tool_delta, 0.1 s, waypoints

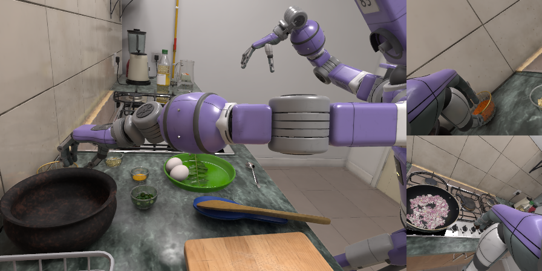R 231 91 1077, 0 100 0, -93 0 36, 96, tips 15 -12 123, 21 106 124, 4 106 125, -13 107 122. L -264 309 558, -43 90 5, 89 44 -10, 22, tips 15 -29 124, 21 -65 125, 4 -65 125, -13 -66 121. Camera 1252, 4 35 94, 99 -10 0

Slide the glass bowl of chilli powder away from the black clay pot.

R501501500 L500500524500501501491t500496500i500505500m500505500r500505500
